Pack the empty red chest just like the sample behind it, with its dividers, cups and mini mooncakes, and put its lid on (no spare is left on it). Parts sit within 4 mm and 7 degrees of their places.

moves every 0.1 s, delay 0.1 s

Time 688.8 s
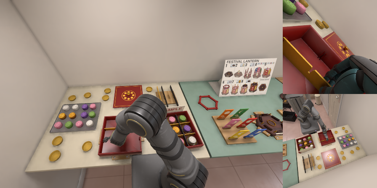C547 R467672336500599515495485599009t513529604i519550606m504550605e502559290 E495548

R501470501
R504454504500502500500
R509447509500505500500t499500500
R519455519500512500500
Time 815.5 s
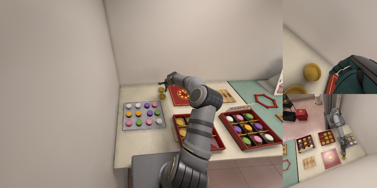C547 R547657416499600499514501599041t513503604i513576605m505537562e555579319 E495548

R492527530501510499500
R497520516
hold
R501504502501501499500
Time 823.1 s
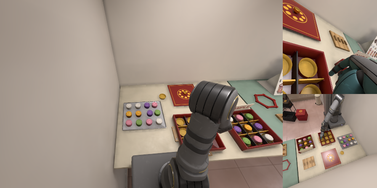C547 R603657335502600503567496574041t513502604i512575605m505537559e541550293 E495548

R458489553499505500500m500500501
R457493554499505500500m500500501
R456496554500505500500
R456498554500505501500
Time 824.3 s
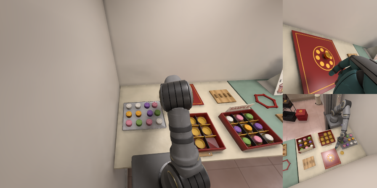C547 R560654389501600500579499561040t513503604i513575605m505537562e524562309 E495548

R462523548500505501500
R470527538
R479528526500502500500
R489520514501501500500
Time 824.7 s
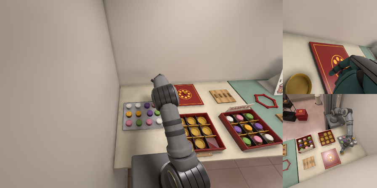C547 R546662406500600499583500556040t513503604i512575605m505537562e520580321 E495548

R496511506
hold
hold
hold
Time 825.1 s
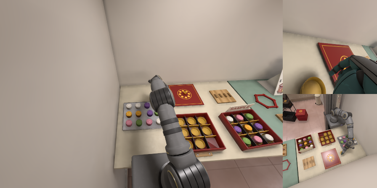C547 R544666409500600500583500555040t513503604i512575605m505537562e520583322 E495548

hold
hold
hold
R501499499
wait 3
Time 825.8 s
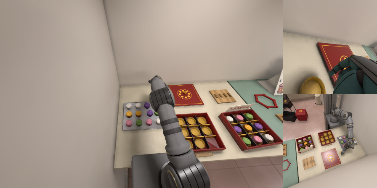C547 R544666409500600500583500556040t513503604i512575605m505537562e519583322 E495548

R500510500t500497500i500503500
R500521500t500495500i500505500
R500526500t500496500
R500523500
R501514500
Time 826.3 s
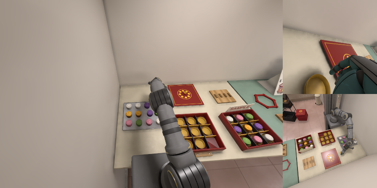C547 R544671409500600500583500556046t513499604i512579606m505537562e519586323 E495548

hold
hold
R500500500
hold
hold
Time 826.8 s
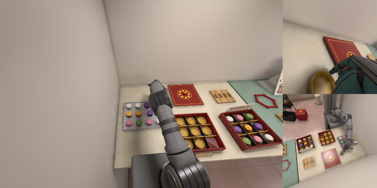C547 R544675409500600500583500556047t513499604i512580605m505537562e519589324 E495548

hold
Rt500503500i500498500
Rt500506500i500496500
Ri500496500
Rt500505500i500496500
Rt500504500i500496500
Ri500496500
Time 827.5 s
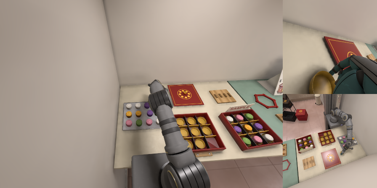C547 R544675409500600500583500556039t513505604i513575606m505537562e519589324 E495548

Rt500506500i500495500
Rt501517499i501484499m500500498
R501497500t501527496i502474496m500500497
R502486498500501501500t501523497i502477497
R505473493500503500500t501520497i502480497m500500497
R513464481500507500500t501515499i501485499
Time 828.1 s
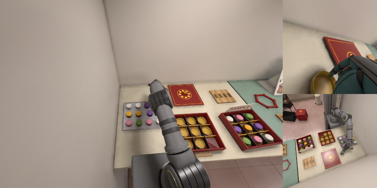C547 R544674408500600500583500555033t513508604i512572605m505537559e519588324 E495548

R521462468500512500500t501511499i501489499m500500497
R529467457500517500500t501508500i501492500
R533474451500519500500t500506500i500494500m500500497
R535480448500521500500t500504500i500495500m500501498e503468478
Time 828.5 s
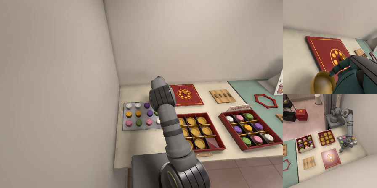C547 R550662400500600501589500545034t513508605i513572605m505537556e518576318 E495548

R536484446499521500500t500504500i500496500m500501500e505471479
R536488445499522499500t500505500m500500502e505475480
R537490445499522499500t500507500i500494500m500500501e505479481
R537492445499522499500t500508500i500492500
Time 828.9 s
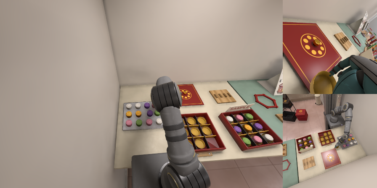C547 R562656382500600501597500523036t513507605i513573605m505537556e519565310 E495548

R537494445499522500500m500500499
R537495444499522500500m500500498
R537496444499522500500
R537498445499522499500
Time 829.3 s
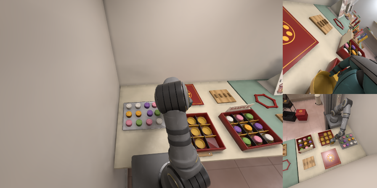C547 R575653361500600501600500494035t513507605i512572605m505537555e522558303 E495548

R537499445499522499500
R537501445499522499500
R537501445500522500500
R536503446500521500500
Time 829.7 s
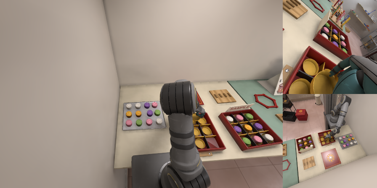C547 R586653344501600500596499471035t513507605i512572605m505537554e525556301 E495548

R536505446499521499500
R536508446499521499500
R535511448499521499500
R529514457500517500500
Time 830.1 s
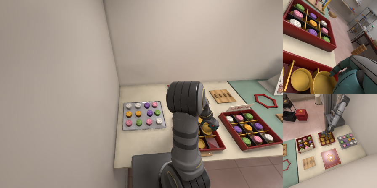C547 R599655325501600500586499448035t513507605i512572605m505537554e529555301 E495548

R521516468500513500500
R512513481
hold
hold
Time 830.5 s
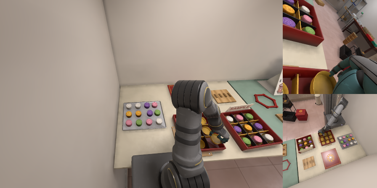C547 R607660313501600500576499434035t513507605i512572605m505537554e534558305 E495548

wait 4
R500500501
hold
hold
R500510501499501500500
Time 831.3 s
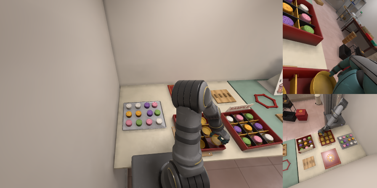C547 R607660312501600500575499434035t513507605i512572605m505537554e534558306 E495548

R500519502
R501527502
R501529501
R500527500
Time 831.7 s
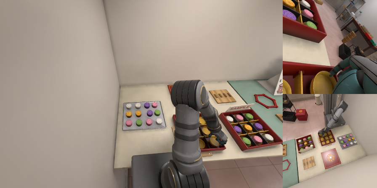C547 R607668313501600499575498433035t513507605i512572605m505537554e535564312 E495548

R500522500
R500514500
hold
hold
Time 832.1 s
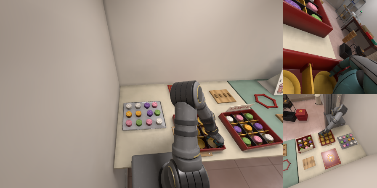C547 R607674312501600498575498433035t513508605i512572605m505537554e536567315 E495548

hold
Rt501506499i501494500
R500499500t500502500i500498500
Rt500499500i500501500
R500496501t500499500i500501500
R500485501t500498500i500502500
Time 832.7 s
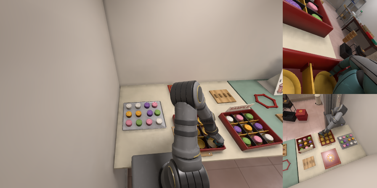C547 R607674312501600499575498433036t513507605i513573605m505537554e536568315 E495548

R499470501i500502500
R495457503500497500500e491469469
R489451507499493500500t500499500m500500502
R478460514499487500500t500499500m500500505
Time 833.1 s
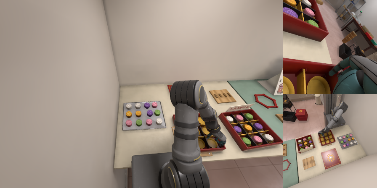C547 R607666313501600499575498434039t513505605i513575605m505537554e534562310 E495548

R467473520499482500500t500499500m500500505
R460485524500478500500t500499500m500500505
R458490525500476500500m500499504
R458493526500476501500
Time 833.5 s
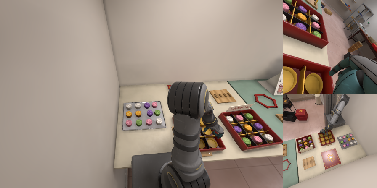C547 R597654319502600499586498449040t513504605i513575605m505537559e528553297 E495548

R458495526500476501500
R458496526500476501500m500500501
R458497526500476500500
R458497526500476500500
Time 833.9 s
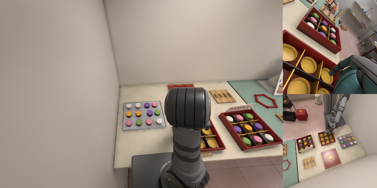C547 R583652327502600499597498476040t513503605i513575605m505536562e524549288 E495548

R458498526500476501500
R458498525500476501500
R458499526500477501500
R458499526500477501500
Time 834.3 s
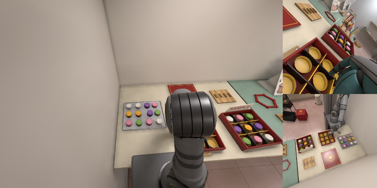C547 R568652336502600500600498504040t513503605i513575605m505536563e523547283 E495548

R458500526500476501500
R458500526500476501500
R459501526500476500500
R459501526500476500500
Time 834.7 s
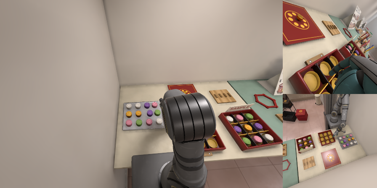C547 R552651346501600500594499535040t513503605i513575605m505536563e520548282 E495548

R458502526500476501500
R458502526500476501500
R458502526500476501500
R459502526500476501500
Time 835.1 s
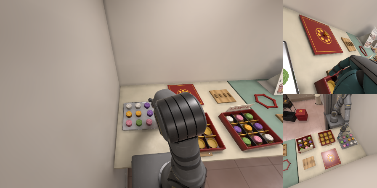C547 R538652355501600500580499560040t513503605i513575605m505536563e516549283 E495548

R459503526500476501500
R459504526500476501500
R458505526501476500500
R458505526501476501500
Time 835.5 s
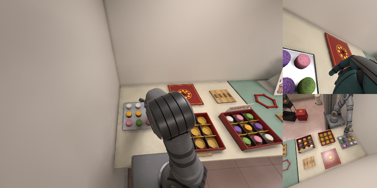C547 R525653363501600500563499578040t513503605i513575605m505536563e513551285 E495548

R458506526500476501500
R459507526500476501500
R459509526500476501500
R459512525500476501500
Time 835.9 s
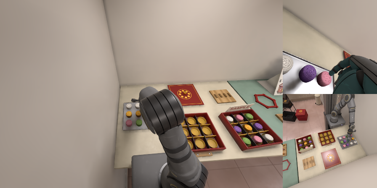C547 R509656373501600500535500594040t513503605i513575605m505536563e510555292 E495548

R460515525500477501500
R466519521500481500500
R474521517500485500500
R485516510500491501500
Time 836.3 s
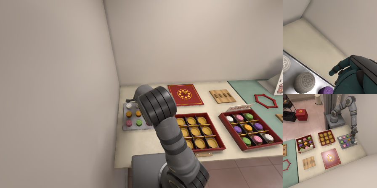C547 R497660380501600500513500599040t513503605i513575605m505536563e509560298 E495548

hold
hold
hold
hold
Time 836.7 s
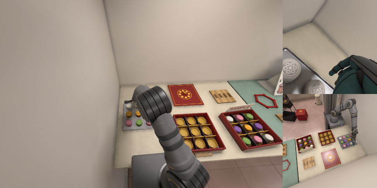C547 R493664382500600500505500600040t513503605i513575605m505536563e508563301 E495548

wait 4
R502508500i500498500
R502517500500499500500t500507500i500492500m500500499
R501521501t500501500i500498500m500501500
R500518501t500505500i500495500
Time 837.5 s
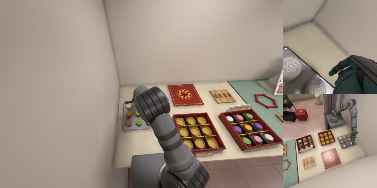C547 R493667382500600500505500600038t513504605i513573605m505536562e506564302 E495548

R501511500t500499500i500502500
R501505500
hold
Rm500499500
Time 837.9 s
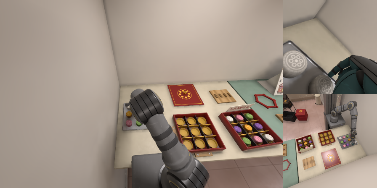C547 R493671383500600500504500600035t513507605i513571605m505537563e503568303 E495548

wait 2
Rt500505500i500495500
Rt500510500
Rt500505500i500495500
Rt500504500i500495500
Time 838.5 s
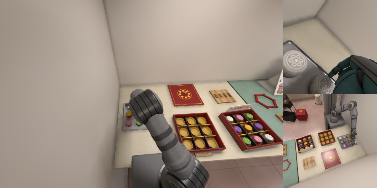C547 R493672383500600500504500600027t513512605i513568605m505536563e503568303 E495548

Rt500503500i500495500
hold
Rt500509499i501491499m500500499
Rt501520496i502481496m500500497
R502492499t502525493i503476493
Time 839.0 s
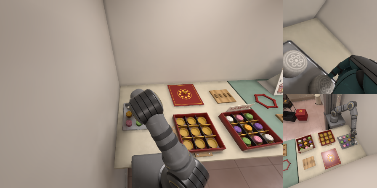C547 R493671383500600500504500600024t513514605i513564605m505536562e503568303 E495548

R504479498t501520495i502480495m500500497
R513467494500497500500t501517496i502482496m500500497
R526460489500492500500t501513498i502486498
R539462483500488500500t500509499i501489499m500500497
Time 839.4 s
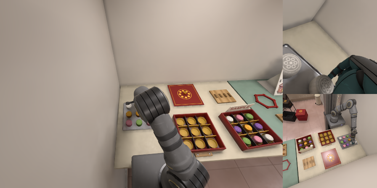C547 R496664381500600500502500600021t513516604i512563605m505536558e507563301 E495548

R546470479500486500500t500507499i501492499
R546478478500485500500t500505499i501494499m500500497
R541486480500487500500t500504499i501496499m500501499
R536490483500488500500t500503500m500501501
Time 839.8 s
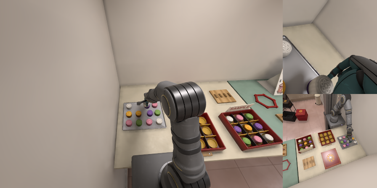C547 R510655375500600500486500599023t513514604i513563605m505536555e524553296 E495548

R532493485500490500500i500497500m500500502
R531494486500490500500t500508499i500493499
R532496486499490500500t501511498i501491498m500500499e555502487
R533496486499490500500e559506484
